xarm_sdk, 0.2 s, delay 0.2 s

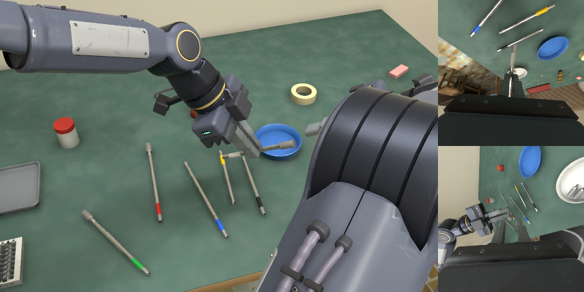R 631 -181 195, 4 80 -60, -3 -60 -80, 24. L 628 -75 138, 17 -51 -84, 99 9 14, 7. Camera 131 -233 655, 65 29 -70, 38 -92 -2
right.set_servo_cartesian([630.8, -181.1, 194.8, -127.0, 0.1, -2.8])
right.set_gripper_position(183)
left.set_servo_cartesian([627.7, -75.4, 137.8, 170.4, 31.4, 90.5])
left.set_gripper_position(51)

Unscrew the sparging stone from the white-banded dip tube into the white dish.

right.set_servo_cartesian([629.9, -170.7, 189.4, -122.8, 12.3, -8.2])
left.set_servo_cartesian([627.6, -75.4, 137.6, 170.4, 31.3, 90.4])
left.set_gripper_position(0)
